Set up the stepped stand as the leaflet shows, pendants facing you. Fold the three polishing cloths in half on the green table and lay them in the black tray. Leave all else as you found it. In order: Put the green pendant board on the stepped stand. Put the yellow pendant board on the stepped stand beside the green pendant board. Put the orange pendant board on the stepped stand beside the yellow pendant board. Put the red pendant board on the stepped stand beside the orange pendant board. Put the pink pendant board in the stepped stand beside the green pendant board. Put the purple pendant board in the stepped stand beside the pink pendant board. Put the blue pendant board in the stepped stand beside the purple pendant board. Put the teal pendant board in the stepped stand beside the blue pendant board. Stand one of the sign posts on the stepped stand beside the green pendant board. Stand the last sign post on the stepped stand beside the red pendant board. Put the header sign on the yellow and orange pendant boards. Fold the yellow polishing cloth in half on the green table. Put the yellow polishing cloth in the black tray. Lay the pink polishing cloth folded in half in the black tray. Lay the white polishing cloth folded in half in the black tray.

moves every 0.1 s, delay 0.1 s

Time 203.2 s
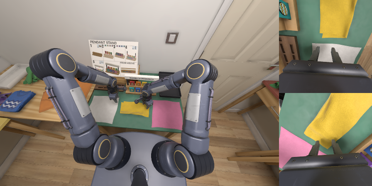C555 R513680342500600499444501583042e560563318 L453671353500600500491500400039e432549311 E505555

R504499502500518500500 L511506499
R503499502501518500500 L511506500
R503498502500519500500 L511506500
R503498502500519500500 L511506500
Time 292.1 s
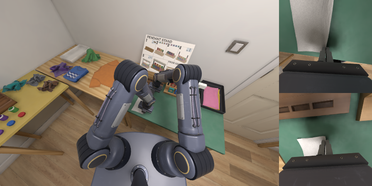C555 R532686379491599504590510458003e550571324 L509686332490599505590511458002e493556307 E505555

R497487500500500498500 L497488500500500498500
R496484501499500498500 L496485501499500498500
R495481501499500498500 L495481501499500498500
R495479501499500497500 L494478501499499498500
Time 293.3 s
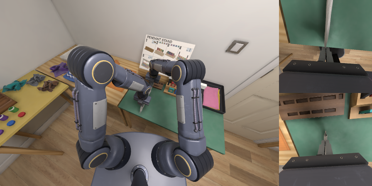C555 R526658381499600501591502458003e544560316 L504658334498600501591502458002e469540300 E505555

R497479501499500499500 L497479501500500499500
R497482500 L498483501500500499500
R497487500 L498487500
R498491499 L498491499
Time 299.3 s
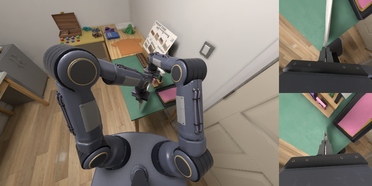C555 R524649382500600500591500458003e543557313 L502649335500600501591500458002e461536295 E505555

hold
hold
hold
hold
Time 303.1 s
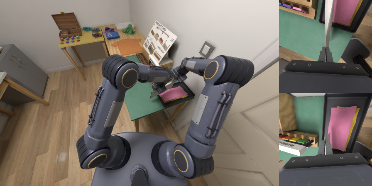C555 R575649387496596528548526416003e567550305 L530649361487596523548527416002e485550305 E505555

R525501513503506500500 L520501523503505501500
R525501515503505500500 L521501523503504501500
R524502516503504500500 L521502523502504501500
R523501516503504500500 L520502522502504500500
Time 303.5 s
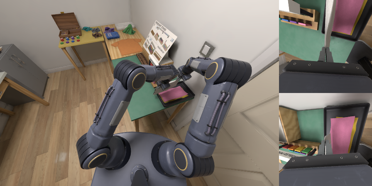C555 R586650393498595532541530414003e571554307 L539649371487595528541531414002e491558309 E505555

R522501514502504500500 L518502521502504500500
R520500513502504499500 L517501519502504500500
R517501511502504499500 L515501517502503501500
R514500509502503500500 L512501514502503501500
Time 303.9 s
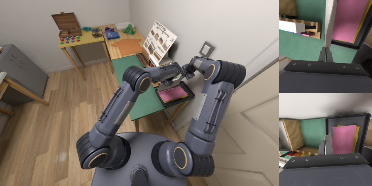C555 R595651399500594535536533413003e574559311 L547651379488595530536532412002e497567314 E505555

R511500507502502500500 L510500511
R508500505501502500500 L507500508501502500500
R505499504 L504500505
hold
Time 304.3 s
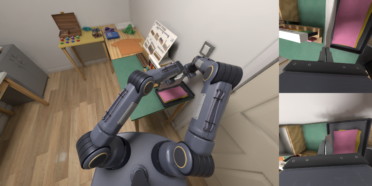C555 R600651402501593536533534412003e576562313 L551651384488594532533534412002e501574316 E505555

R500499500
L499499499
hold
hold
hold
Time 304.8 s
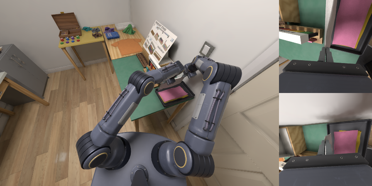C555 R601651403501593536533534412003e576563314 L552651385488594532533534412002e501575316 E505555

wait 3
R499502499 L499502499
R499506499 L499506500
R499511499 L498511500
R499513499 L498513500
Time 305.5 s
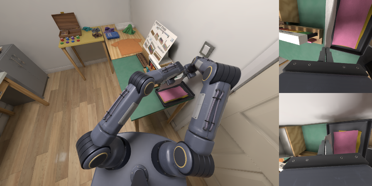C555 R601653403501593536533534412003e577564314 L552653385488594532533534412002e502576316 E505555

R499515497 L499515496
R500515493 L501516493
R502514489 L503515489
R504513486 L504513486
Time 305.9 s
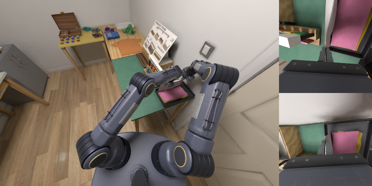C555 R601660401501593536533534412003e577566315 L552660383488594532533534412002e503578316 E505555

R505513484 L504512484
R505512484 L504512484
R504512485 L504512484
R505512484 L505513484
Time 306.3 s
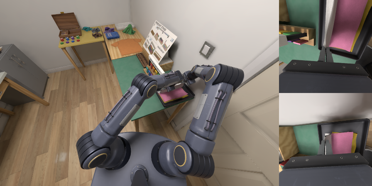C555 R603666395501593536533534412003e580565314 L555666377488594532533534412002e505578314 E505555

R505512484 L505512484
R505512484 L505513484
R504512485 L504513484
R504512485 L504513484
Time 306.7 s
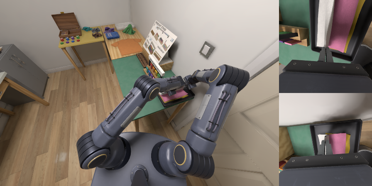C555 R606671389501593536533534412003e583565312 L557671371488594532533534412002e507578312 E505555

R505512484 L505512484
R505512484 L505512485
R504512485 L504512485
R504511486 L503511485
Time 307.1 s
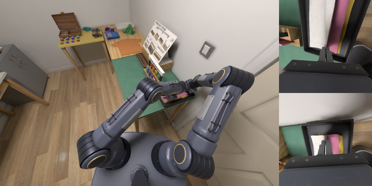C555 R607676384501593536533534412003e587565310 L559676366488594532533534412002e510580310 E505555

R504510487 L503510487
R503508490 L502508491
R501506493 L501507493
R500505494 L501505494
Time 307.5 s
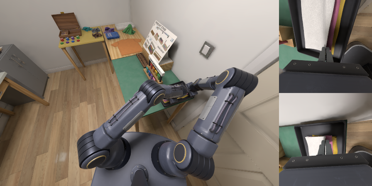C555 R609681379501593537533534412003e590566309 L561681361488594532533534412002e512581308 E505555

L500503496
R500500498
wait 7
R499499500501500500513 L499499499500500500514
hold
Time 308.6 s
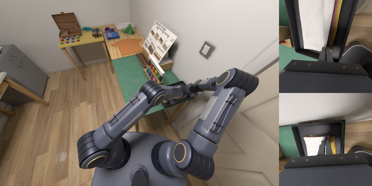C555 R610682377501593536533534412003e591567309 L561682359488594532533534412002e513582307 E505555

R499499499
hold
hold
hold
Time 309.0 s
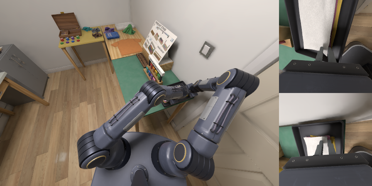C555 R610682378501593537533535412016e592567309 L561682359488594532533534412016e513582307 E505555

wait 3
R499494498 L499494499
R499489498 L499489498
R499482497499500499500 L499482497
R498477495499500499503 L499477496500500499503
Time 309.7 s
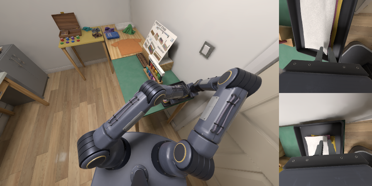C555 R610680377501593537533535412016e591566308 L561680359488594532533534412016e513580307 E505555

R497474492 L496474495
R497474488498499500514 L491475494499500499513
R496475482496498500500 L481475492496500499500
R494476477494497499527 L472476491494500498518
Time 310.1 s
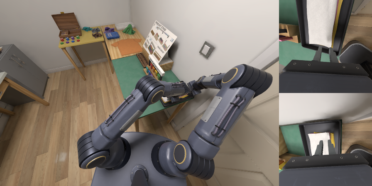C555 R609670374501594535534532412016e588558304 L559670357489594531533533412029e509572305 E505555

R493474471493497499500 L464474489493500497500
R492472467493496499539 L460473488492500497513
R492472464492496499500 L458472488492500497500
R492474463492496499523 L458474489492500497513
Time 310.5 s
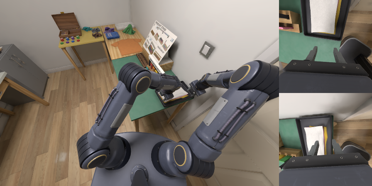C555 R607659362501597526539524411053e584549296 L544659353493598521534522409055e496558307 E505555

R491475460492495499500 L455475492493498497500
R490477456493495499512 L454478494494497498512
R490479453493494499500 L454481496494496498500
R490482451493494500512 L454483498495495498512
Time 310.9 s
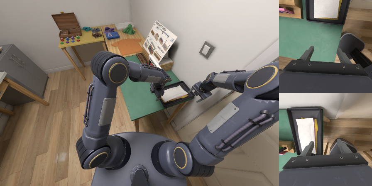C555 R603649344501599516545514412080e580540283 L526649350497599512537512408080e477547307 E505555

R490484452493494500500 L454484500496494498500
R491485452494495500509 L454486500496494499509
R491486455494495500500 L456487500496495499500
R492488459494495500506 L462488500496495499506
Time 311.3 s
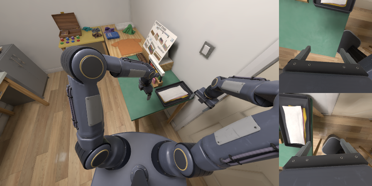C555 R599643324500600507552506415101e579534266 L507643351499600505545505411101e461541304 E505555

R493490467495496499500 L470490500497496499500
R495492472496497499500 L474492500498497499503
R496494481497498500500 L482494499499498499500
R497496487 L488496500499498500500
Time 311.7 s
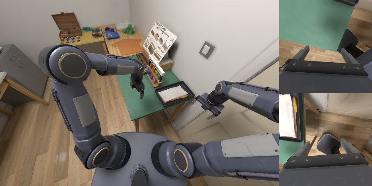C555 R597639312501600501557500418107e580532252 L495639351501600501550501413110e451539302 E505555

R498498493499499500500 L494498500499499500500
L497499500
hold
hold
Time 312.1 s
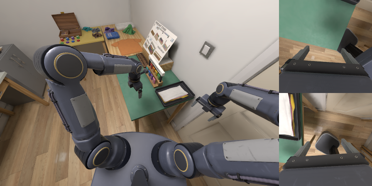C555 R597638310500600499558499418107e580533249 L493639351501600500551500414110e449539301 E505555

hold
hold
hold
L500500499
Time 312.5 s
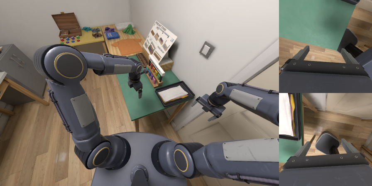C555 R597638310500600499558499418107e580533249 L493639351501600500550500414110e449539301 E505555

hold
hold
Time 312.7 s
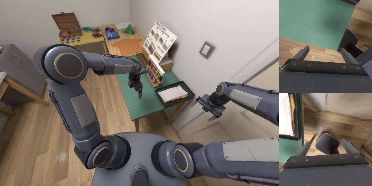C555 R597638310500600499558499418107e580533249 L493639351501600500551500414110e449539301 E505555

hold
hold
hold
hold
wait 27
done
